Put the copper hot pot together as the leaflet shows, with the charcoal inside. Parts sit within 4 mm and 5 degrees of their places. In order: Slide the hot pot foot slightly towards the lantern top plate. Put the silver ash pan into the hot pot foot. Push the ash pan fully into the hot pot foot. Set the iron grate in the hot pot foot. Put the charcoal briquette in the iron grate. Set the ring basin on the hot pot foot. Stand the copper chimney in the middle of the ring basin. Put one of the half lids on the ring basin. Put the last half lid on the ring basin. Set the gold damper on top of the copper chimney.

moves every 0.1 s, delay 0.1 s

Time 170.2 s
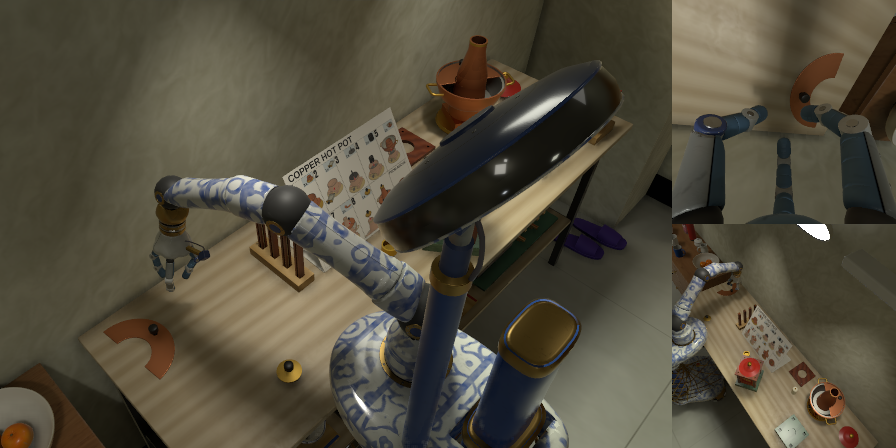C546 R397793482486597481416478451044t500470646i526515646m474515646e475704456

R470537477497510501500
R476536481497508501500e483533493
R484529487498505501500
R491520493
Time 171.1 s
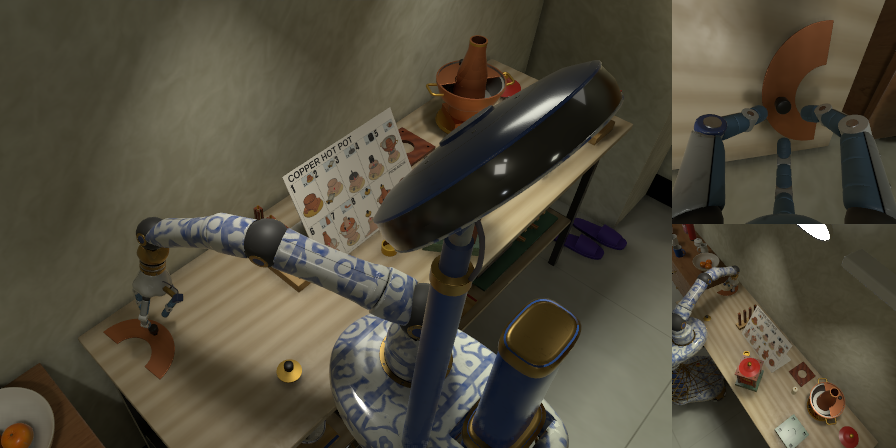C546 R384813471482596479409476465044t500470646i526515646m474515646e465723452

R499515496500499500500t500504500i497498500m504498500
R497520495
R497519496t500504500i497498500m504498500
R498516496t500504500i497498500m504498500
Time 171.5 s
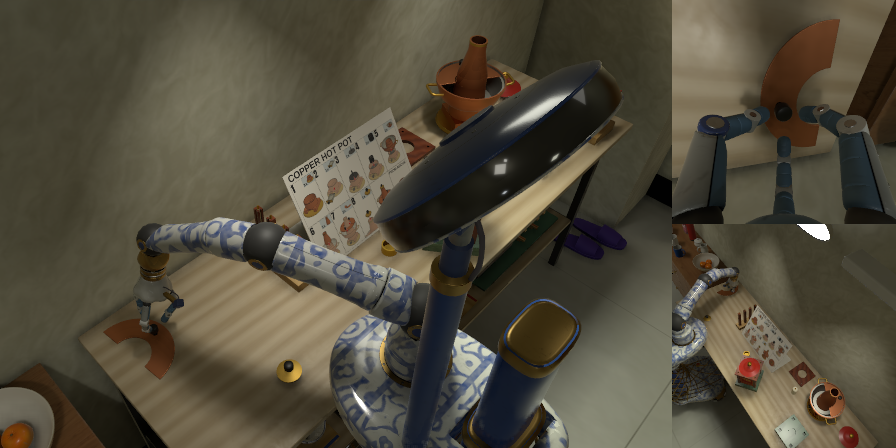C546 R384818470483596479410476465038t500473646i524514646m477513646e464726452

R498513497t500504500i497498500m504498500
Rt500504500i497498500m504498500
R500502500t500504500i497498500m504498500
R500499500500500500500t500504500i496498500m504498500
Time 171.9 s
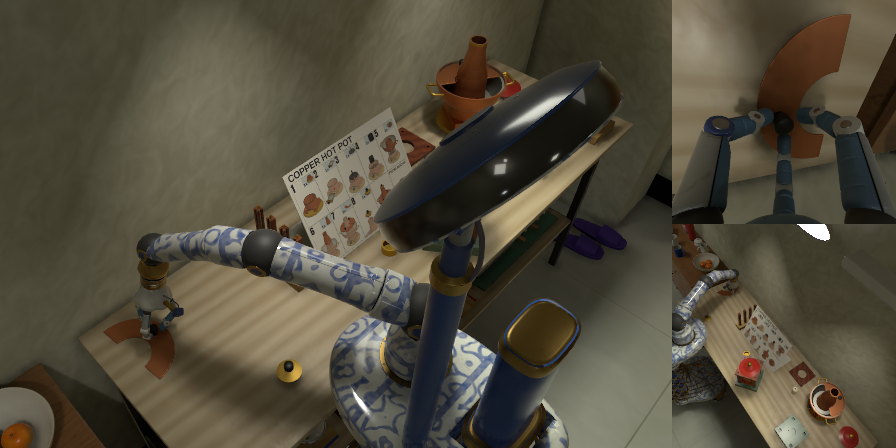C546 R383823469483596479410476465029t500478646i521512646m481511646e463731452

Rt500504500m504498500
Rt500499500i496498500m504498500
Ri496498500m500499500
Rt500501500i499500500m501499500
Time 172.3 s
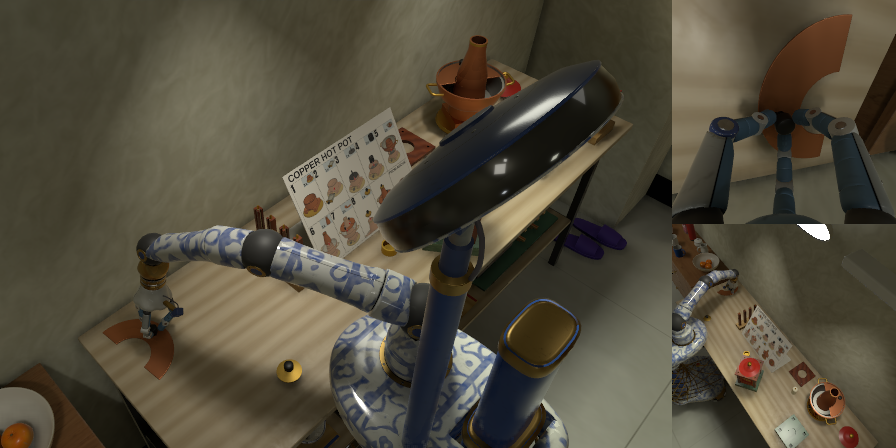C546 R383823469483596479410476465022t500480646i517510647m485509647e463731452

Rt500512495i487493493m514492492
Rt500517492i481489488m520488487
Rt500518491i479488486m522487485
R500498501t500518491i478487485m523487485
R501489501
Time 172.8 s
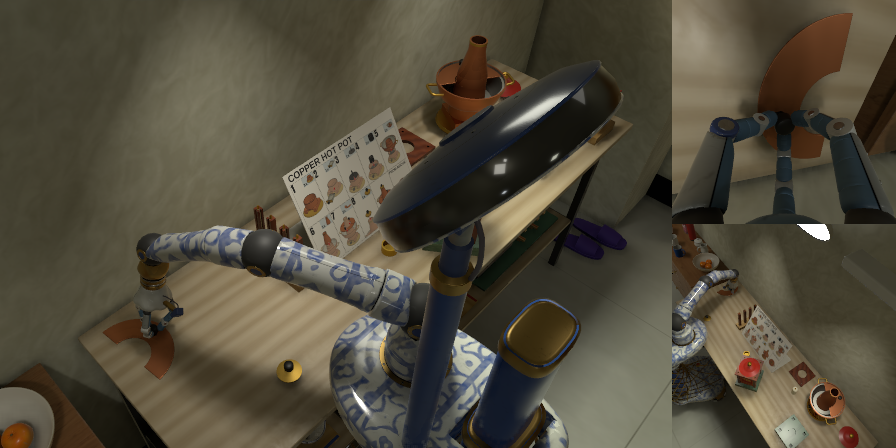C546 R383823469483596479410476465018t500483645i515509646m486508646e463731452

R504478503500502499500
R512465510500505498500i478488486
R522457518500509498500t500519490i477487485m524486484
R531456527501513497500t500521488i474485482m526484481
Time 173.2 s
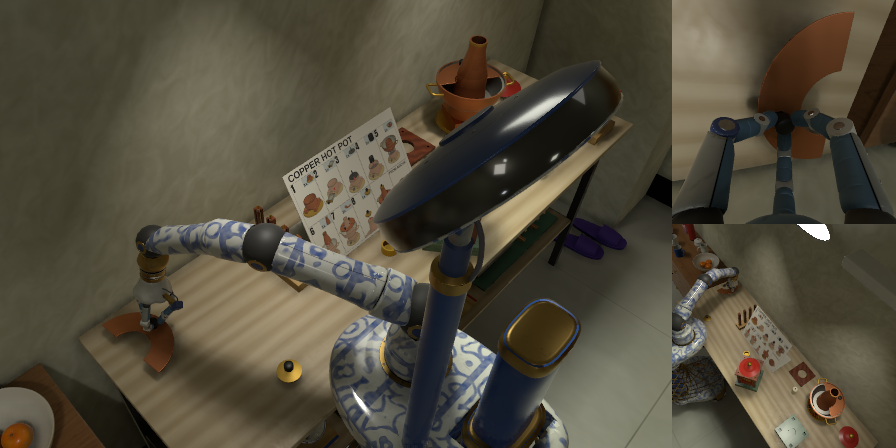C546 R385815471483597480408477468017t500483646i515509645m487508646e464724452

R538459532501516496500t500524487i471484479m529483478
R541461535501518496500t500525485i470483477m530482476e521460499
R542462536501518496500
R541462535501518496500
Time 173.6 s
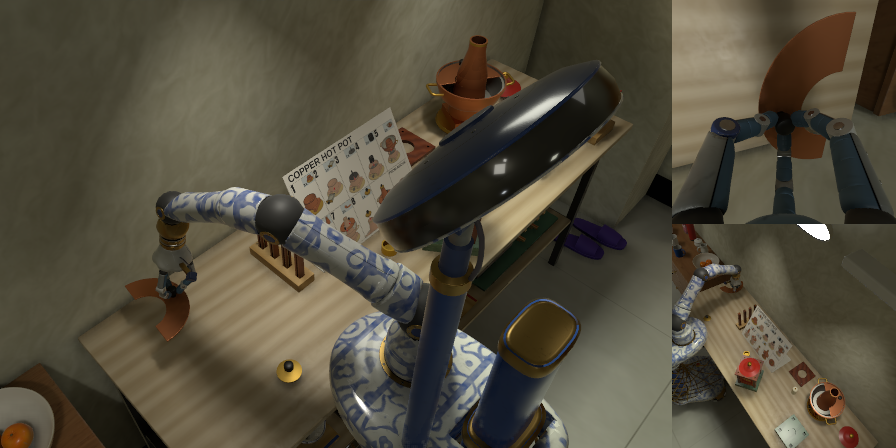C546 R399798483483597485402481488017t500484645i515509645m487508646e473704452

R541462536501518496500
R541462536501518496500
R541462536502518496500
R541462536502518497500
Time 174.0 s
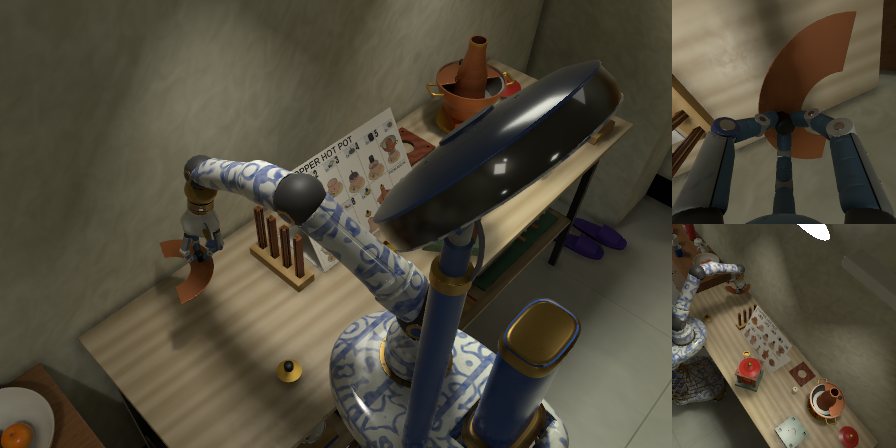C546 R417782498484598491402486514017t500484645i515509645m487508645e483692453

R541462535502518498500
R541462535502518498500
R541462535501518498500e516489502
R540463536501518498500
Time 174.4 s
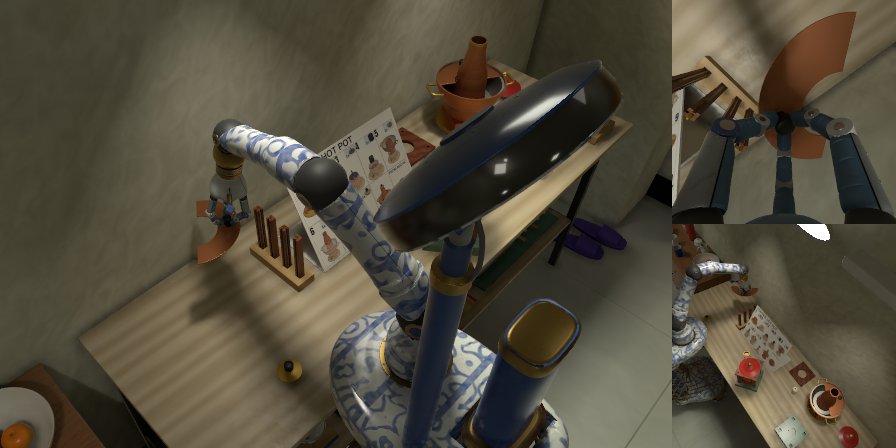C546 R434766513485599497409488539017t500484645i515509645m487508645e493684453

R540464536502518499500
R543468537502518499500
R545473538502519499500
R546481541503521500500m531483476
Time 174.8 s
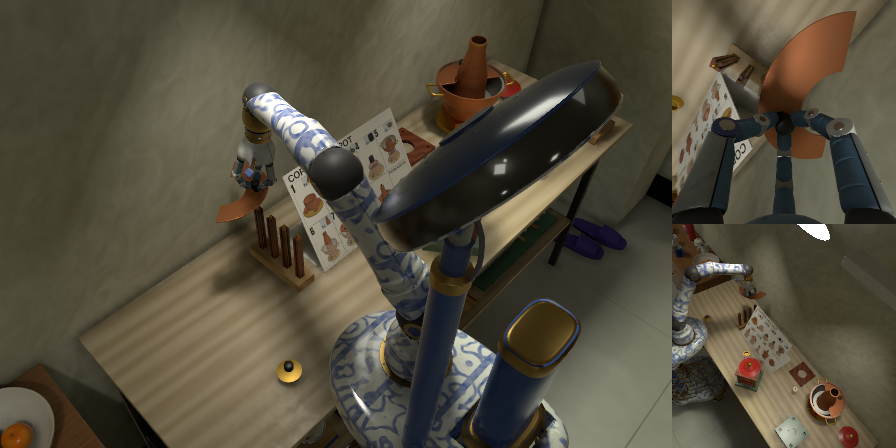C546 R452751528487599503422488561017t500484645i515509645m487508645e499680456

R547489542503521500500
R548493542503521501500
R548495542503521501500e506505518
R547495541503521502500e505507519
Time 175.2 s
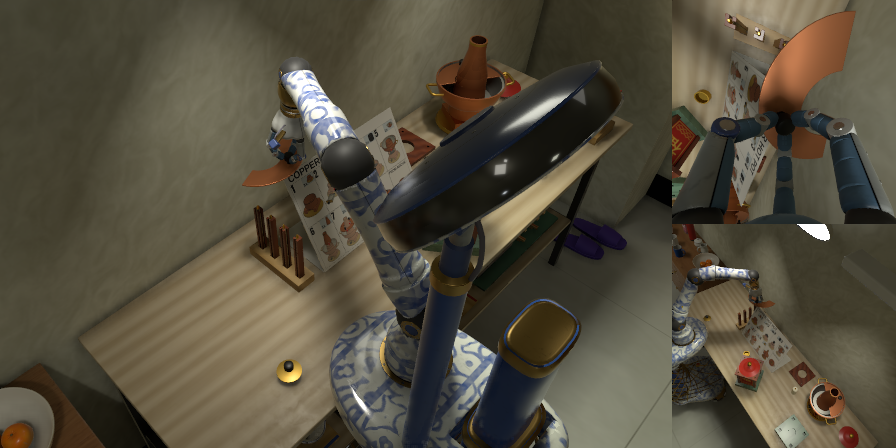C546 R472745546488599510444485582017t500484645i515509645m487509645e504680462

R542495537503519502500
R532496528502514501500
R522498518502510501500
R510499508
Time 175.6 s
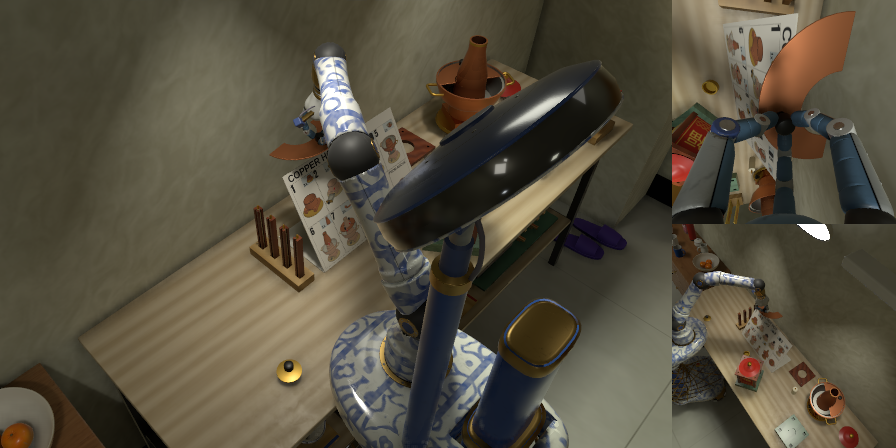C546 R489743561490598516468481593017t500484645i515509645m487509645e507683470

hold
R500499500
hold
hold
B499497500
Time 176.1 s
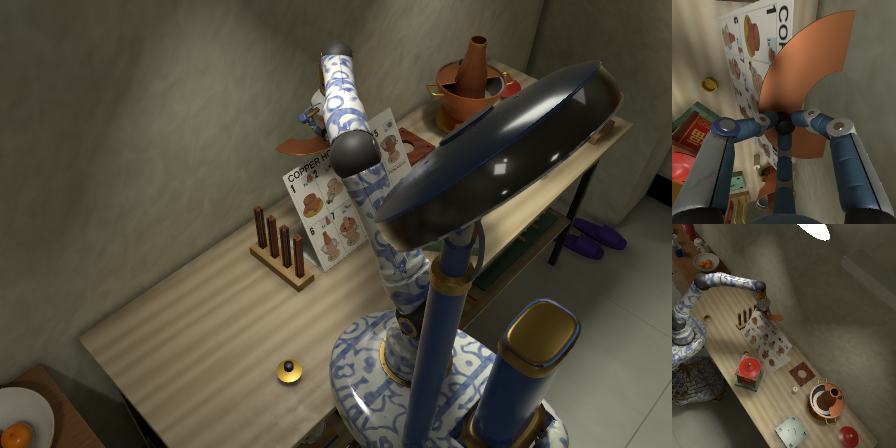C546 R492743564490598518472480594017t500484645i515509645m487509645e508684471

B498492500
Ri469484477 B498486500
B497480500
B495474500
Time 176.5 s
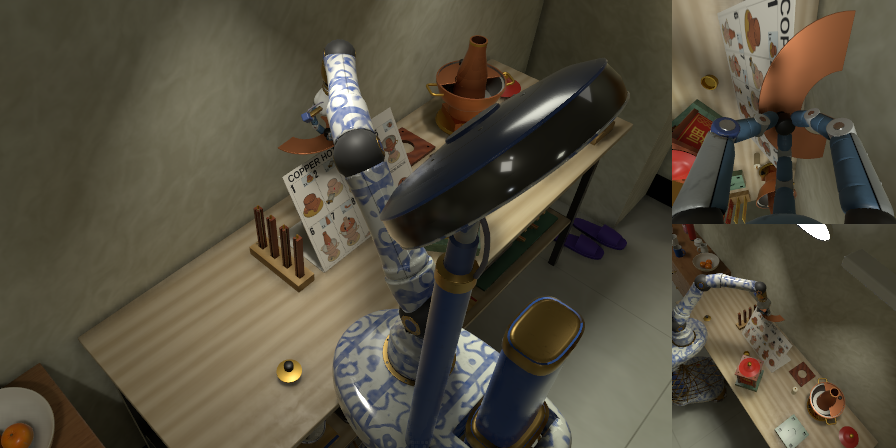C546 R495743565490598518472480594017t500484645i515509645m487509645e510684473

B494469500
B493465500
B493460499
B492456499
